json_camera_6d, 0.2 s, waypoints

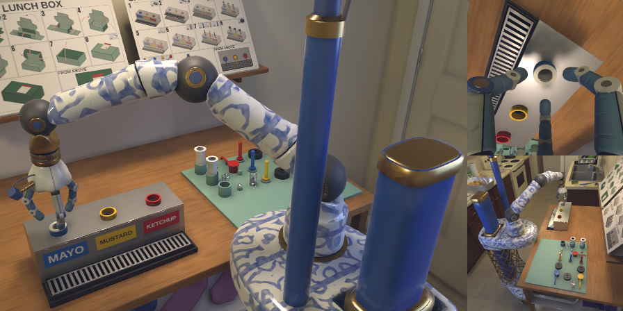R -408 137 1062, -6 85 52, -53 -47 71, 56, tips 0 -36 147, 31 18 147, -31 18 146. Base. Camera 790, 2 -88 -47
{"arm": {"position": [-0.408, 0.137, 1.062], "rotation": [-0.847, 0.233, -0.479, -0.529, -0.466, 0.709], "gripper": 0.056, "thumb": [0.000, -0.036, 0.147], "index": [0.031, 0.018, 0.147], "middle": [-0.031, 0.018, 0.146]}, "base": [0.000, 0.000, 0.000]}

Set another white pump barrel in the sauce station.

{"arm": {"position": [-0.398, 0.117, 1.063], "rotation": [-0.847, 0.233, -0.478, -0.529, -0.465, 0.710], "gripper": 0.056, "thumb": [0.000, -0.035, 0.147], "index": [0.031, 0.018, 0.147], "middle": [-0.032, 0.018, 0.146]}, "base": [0.000, 0.000, 0.000]}
